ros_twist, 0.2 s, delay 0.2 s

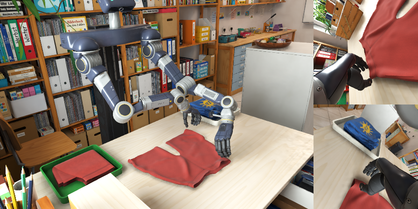R 363 229 60, 0 0 -100, 7 100 0, 33, tips 15 23 124, 21 71 126, 4 71 125, -13 71 121, -28 74 109. L 666 125 50, 34 1 -94, -5 100 0, 33, tips 15 -23 124, 21 -71 125, 4 -71 125, -13 -71 121, -27 -73 110. Base. Camera 1174 -756 717, -69 62 -38, 68 73 -5

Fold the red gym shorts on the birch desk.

right_twist: {linear: {x: 0.001, y: -0.009, z: -0.002}, angular: {x: 0.00, y: 0.00, z: 0.00}}
right_gripper: {position: 0.033}
right_thumb: {thumb_x: 0.000, thumb_y: 0.000, thumb_z: 0.000}
right_index: {index_x: 0.000, index_y: 0.000, index_z: 0.000}
right_middle: {middle_x: 0.000, middle_y: 0.000, middle_z: 0.000}
right_ring: {ring_x: 0.000, ring_y: 0.000, ring_z: 0.000}
right_little: {little_x: 0.000, little_y: 0.000, little_z: 0.000}
left_twist: {linear: {x: 0.001, y: -0.007, z: 0.000}, angular: {x: 0.00, y: 0.00, z: 0.00}}
left_gripper: {position: 0.033}
left_thumb: {thumb_x: 0.000, thumb_y: 0.000, thumb_z: 0.000}
left_index: {index_x: 0.000, index_y: 0.000, index_z: 0.000}
left_middle: {middle_x: 0.000, middle_y: 0.000, middle_z: 0.000}
left_ring: {ring_x: 0.000, ring_y: 0.000, ring_z: 0.000}
left_little: {little_x: 0.000, little_y: 0.000, little_z: 0.000}
cmd_vel: {linear: {x: 0.000, y: 0.000}, angular: {z: 0.00}}
